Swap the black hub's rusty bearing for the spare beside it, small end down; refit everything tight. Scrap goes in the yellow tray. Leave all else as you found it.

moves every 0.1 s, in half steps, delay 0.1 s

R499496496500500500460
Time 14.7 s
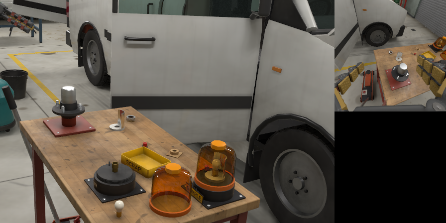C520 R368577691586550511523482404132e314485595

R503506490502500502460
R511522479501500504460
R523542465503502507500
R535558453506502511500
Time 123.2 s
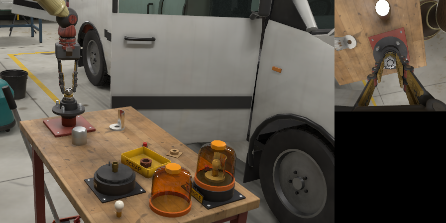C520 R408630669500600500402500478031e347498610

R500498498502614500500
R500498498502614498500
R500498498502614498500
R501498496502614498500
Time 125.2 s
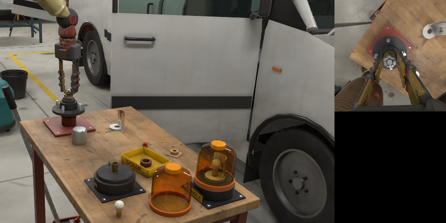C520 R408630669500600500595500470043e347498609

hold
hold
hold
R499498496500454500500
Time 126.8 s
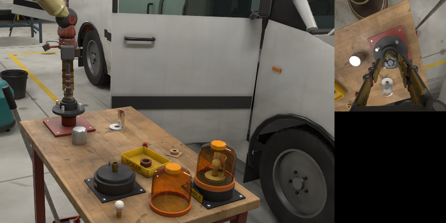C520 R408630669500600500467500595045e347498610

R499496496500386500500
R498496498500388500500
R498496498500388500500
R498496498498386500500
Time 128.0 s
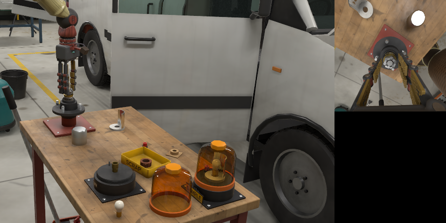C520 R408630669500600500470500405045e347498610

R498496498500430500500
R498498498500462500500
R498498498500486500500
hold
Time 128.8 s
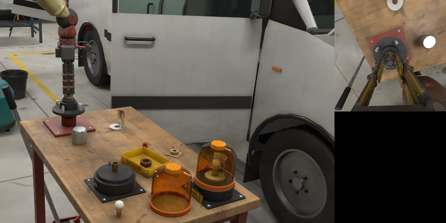C520 R408630670500600500522500403031e347498610

R499496496500594500500
R499496496500614500500
R499496496502614500500
R499496496502614500500
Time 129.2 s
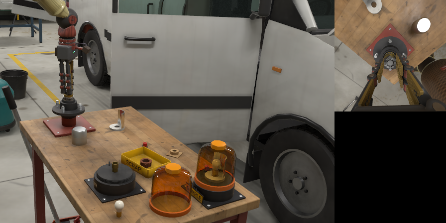C520 R408630670500600500469500405031e347498610

R499496496502614500500
R499496496502614500500
R499496496502614500500
R499496496502614500500
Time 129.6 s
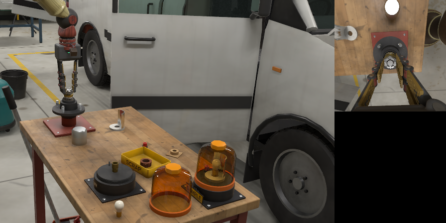C520 R408630669500600500409500459031e347498610

R501496496502614498500
R501496496502614498500
R501496496502614498500
R501496496502614498500
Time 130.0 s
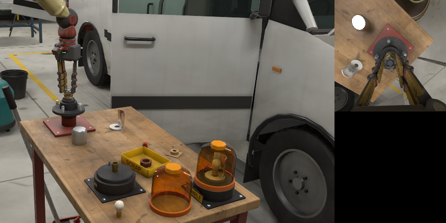C520 R408630669500600500408500540031e347498610

R501496496502614498500
R501496496502614498500
R501496496502614498500
R501496496502614498500
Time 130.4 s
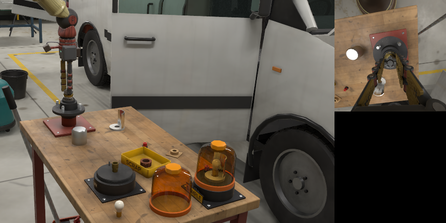C520 R408630670500600500468500595031e347498610

R501496496502614498500
R501496494502614498500
R501496494502614498500
R501496494502614498500
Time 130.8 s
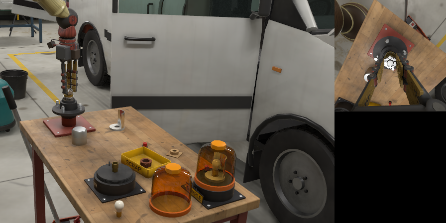C520 R408630670500600500549501587031e347498610

R501496494502614498500
R501496494502614498500
R501496494500610498514
R501496494500592498500
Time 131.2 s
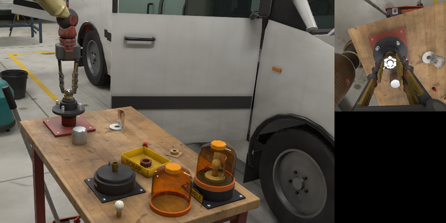C520 R408630670499600500597501523031e347498610

R499496494500570498500
R499496494500540498500
hold
R498496500500502500500
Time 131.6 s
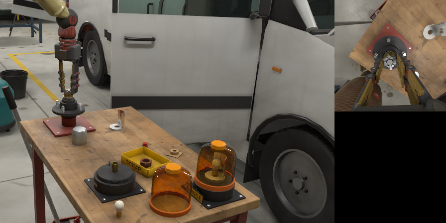C520 R408630669500600500596500471040e347498610

hold
hold
hold
hold
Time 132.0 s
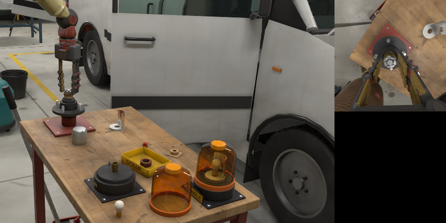C520 R408630669500600500595500470045e347498610

R499496496500454500500
R498498498500408500500
R498498498500388500500
R498496498500386498500
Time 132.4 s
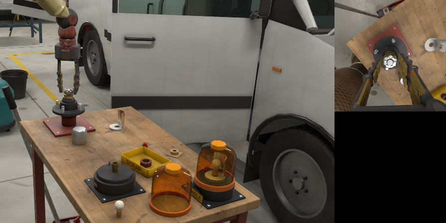C520 R408630669500600500599500512045e347498610

R498496498500386498500
R499496496498386500500
R499496496498386500500
R500496498500386500500
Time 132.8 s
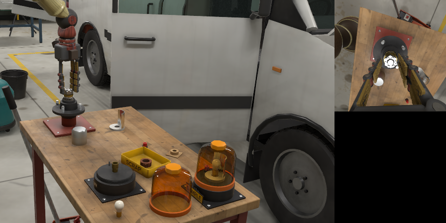C520 R408630669500600500557500582045e347498610

R498498498500386500500
R498496498498386500500
R498496498498386500500
R498496498500386500500
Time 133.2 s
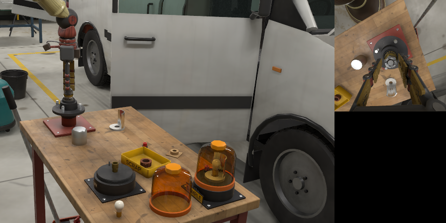C520 R408630669500600500478500597045e347498610

R499498496500386500500
R499496496500386498500
R498496498500386498500
R498496498498388500500
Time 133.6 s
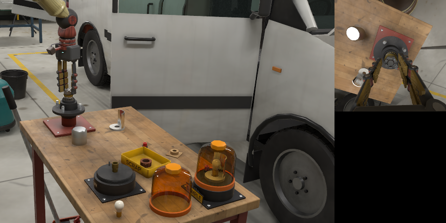C520 R408630669500600500413500549045e347498610

R498498498498388500500
R500498498500386500500
R498496498500386500500
R498496498500386500500
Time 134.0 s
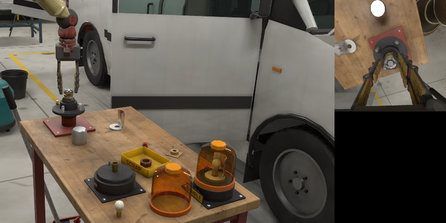C520 R408630669500600500405500468045e347498610

R498496498500386498500
R498498498500386498500
R498496498498386500500
R499496496498390500475
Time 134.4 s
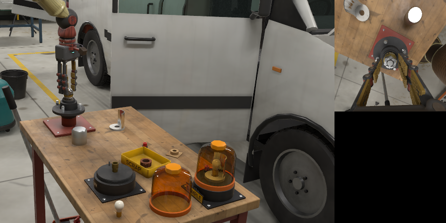C520 R408630669500600500460500408045e347498610

R498496498500408500500
R498498498500430500500
R498496498500460500500
hold
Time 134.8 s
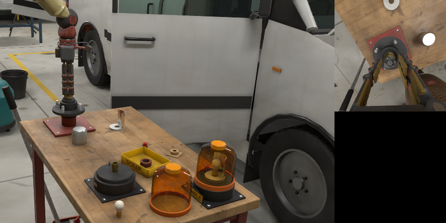C520 R408630669500600500520500402045e347498610

hold
hold
hold
hold
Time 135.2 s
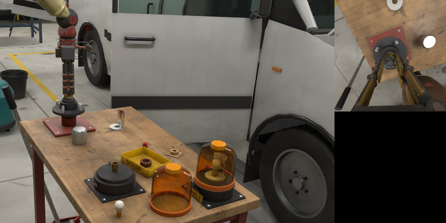C520 R408630670500600500522500403032e347498610

R499498496500546500500
R499498496502592500500
R499498496502614500500
R499498496502614500500
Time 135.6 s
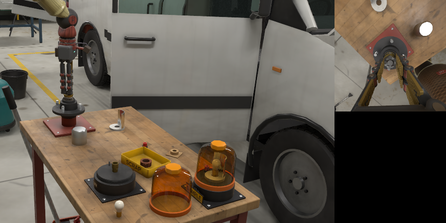C520 R408630670500600500480500402031e347498610

R499498496502614500500
R499498496502614500500
R499498496502614500500
R501498496502614498500
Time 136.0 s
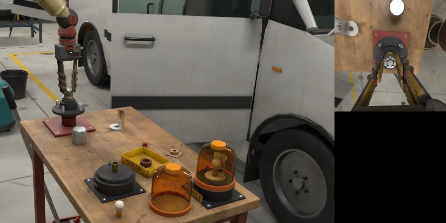C520 R408630670500600500414500449031e347498610

R501498496502614498500
R501498496502614498500
R501498496502614498500
R501498496502614498500
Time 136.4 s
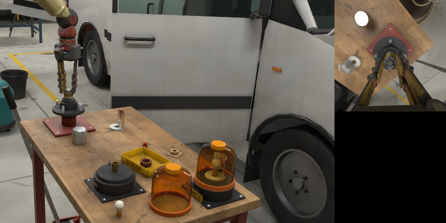C520 R408630670500600500405500530031e347498610

R501498496502614498500
R501498496502614498500
R501498496502614498500
R501498496502614498500
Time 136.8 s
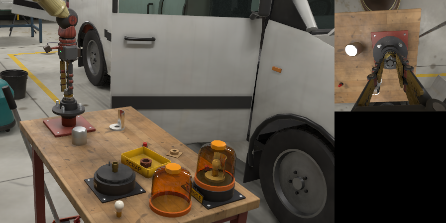C520 R408630670500600500458500591031e347498610

R501498496502614500500
R501498496502614500500
R501498494502614498500
R501498494502614498500
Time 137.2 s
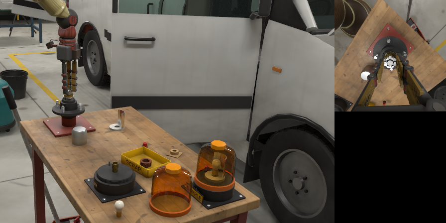C520 R408630670500600500539500592031e347498610

R501498494502614498500
R501498494502614498500
R501498494502614498500
R501498494500610498514
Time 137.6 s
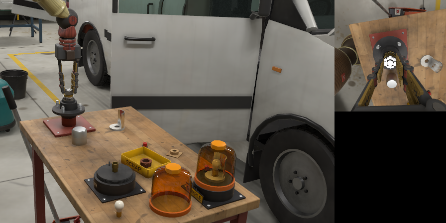C520 R408630670500600500594500533031e347498610

R501498494500594500500
R499498494500570500500
R499498494500540498500
hold
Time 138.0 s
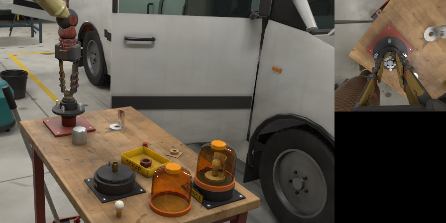C520 R408631669500600500596500473033e347498610

hold
R498496500
hold
hold
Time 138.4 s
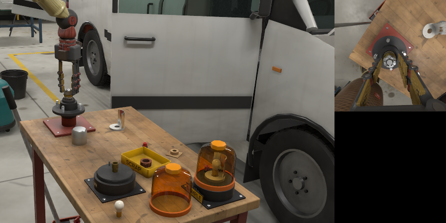C520 R408631669500600500595500470045e347498610

R498496498
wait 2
R498496498500454500500
R498496498500408500500
R498496498500388500500
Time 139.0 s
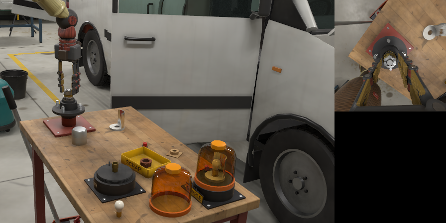C520 R408630669500600500598500482045e347498610

R499496496500386500500
R499496496498386500500
R498498498498386500500
R498498498500386500500
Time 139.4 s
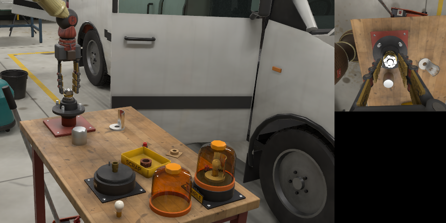C520 R408630669500600500580500560045e347498610

R498496498500386500500
R499496496500386500500
R498496498500386500500
R498498498500386500500
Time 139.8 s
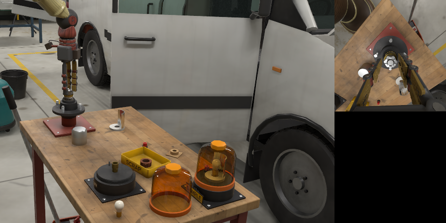C520 R408630669500600500509500600045e347498610

R500496498500386498500
R498496498500386498500
R499496496498388500500
R499498496498388500500
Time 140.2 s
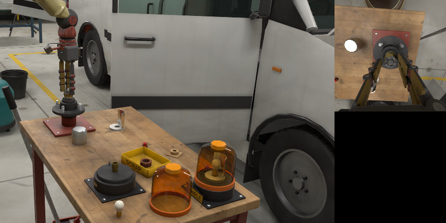C520 R408630669500600501432500573045e347498610

R500498498500386500500
R498496498500386500500
R498496498500386498500
R498496498500386498500
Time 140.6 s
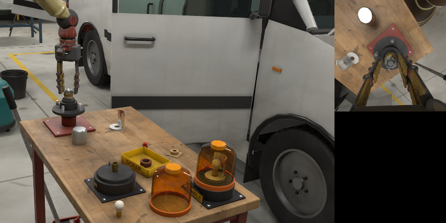C520 R408631669500600500400500499045e347498610

R498496498498386500500
R498496498498386500500
R498498498500386500500
R498498498500386500500
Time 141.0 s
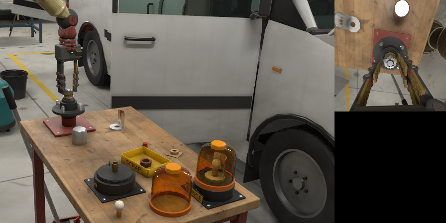C520 R408630669500600500434500425045e347498610

R498496498500390498475
R498496498500408498500
R499496496500430500500
R499496496500462500500
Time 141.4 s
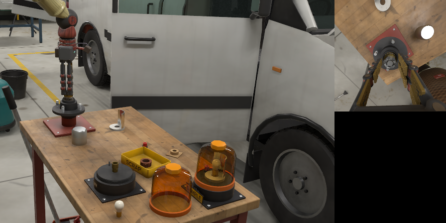C520 R408630669501600500505500400045e347498610

R498496498500486500500
hold
hold
hold
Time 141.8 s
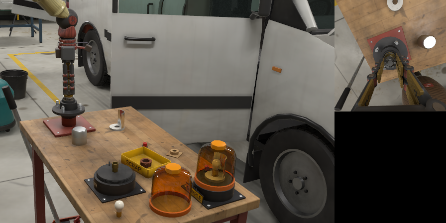C520 R408630670500600500523500403032e347498610

hold
R499496496500546500500
R499498496500592500500
R499498496502612500500
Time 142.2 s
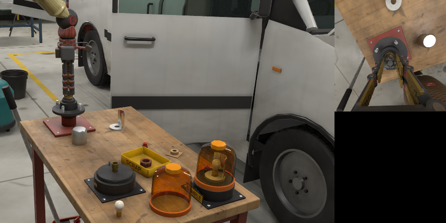C520 R408630670500600500511500401031e347498610

R499498496502612500500
R499498496502612500500
R499498496502612500500
R498498498502612500500
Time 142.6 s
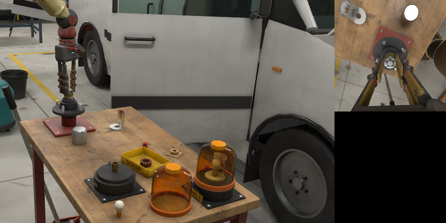C520 R408631669500600500435500424031e347498610

R498498498502610500500
R498498498502610500500
R500498498502612498500
R500498498502612498500
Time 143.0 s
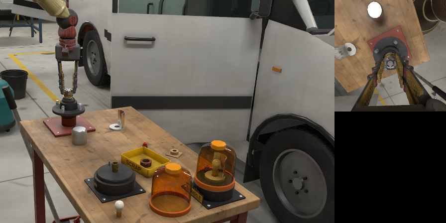C520 R408631669500600499400500495031e347498610

R500498498502612498500
R501498496502612498500
R501498496502612498500
R501498496502612498500
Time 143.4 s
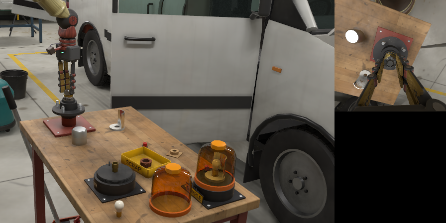C520 R408631669499600499428500570031e348498610

R503498496502612498500
R503498496502612498500
R503498496502612498500
R503498494502612498500
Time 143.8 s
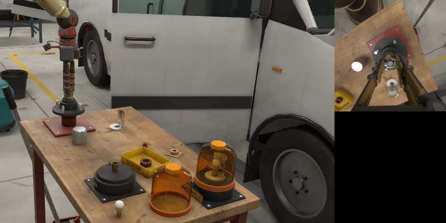C520 R408631670499600500502500600031e348498610

R501498494500612498500
R501498494500612498500
R501498494500612498500
R501498494500612498500
